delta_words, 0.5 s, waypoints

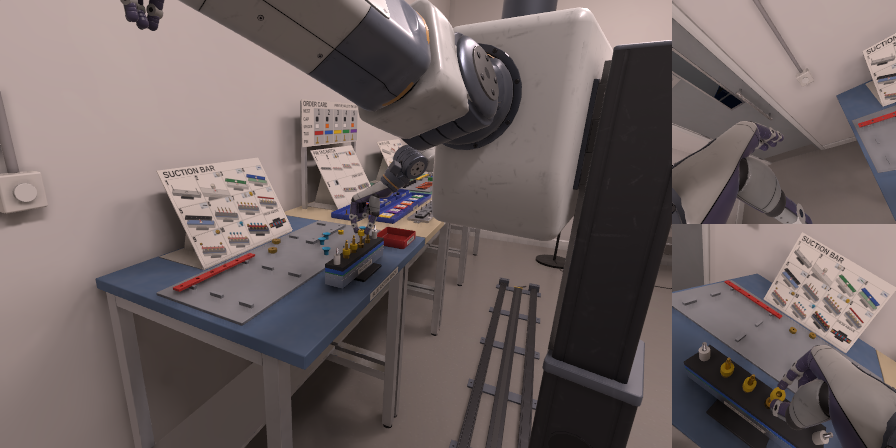R 74 292 955, -11 98 -19, -94 -4 35, 5, tips 16 33 125, 16 61 126, 6 45 63, -10 42 56, -22 42 51. L -184 -121 509, 0 100 0, 98 0 -20, 96, tips 15 12 123, 21 -106 124, 4 -106 125, -13 -107 122, -28 -104 102. Base. Camera 1257, 0 28 96, 100 -1 0

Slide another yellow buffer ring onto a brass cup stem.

R down 26 tipnear 1 close 5t502510497i501490497m500500500r500500500l500500500 L right 0
